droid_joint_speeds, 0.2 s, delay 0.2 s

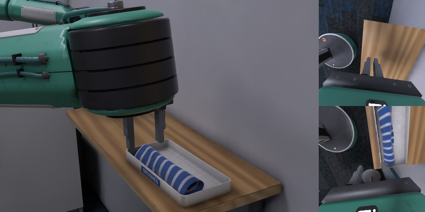R joints 121 73 -121 130 -85 83 -26, 425 -339 138, 2 1 -100, 99 -16 1, 56. L joints 98 41 -101 102 95 -83 -44, 587 186 116, 0 0 -100, 97 -24 0, 10. Torso joints 546. Base. Camera -39 -978 477, 59 74 -32, 78 -63 -3

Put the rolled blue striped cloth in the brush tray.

[0.01, 0.02, 0.01, 0.01, 0.00, 0.02, -0.01, 0.49, 0.00, 0.00, 0.00, 0.01, 0.00, 0.00, 0.01, 0.91, 0.000, 0.000, 0.000, 0.00]
